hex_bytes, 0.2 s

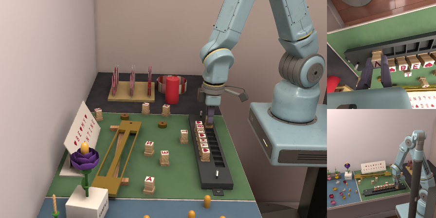R 162 491 1028, -1 100 0, 2 0 -100, 18. Camera 540, 2 41 91, 100 -4 0

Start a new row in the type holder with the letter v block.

80280283B800800800D88
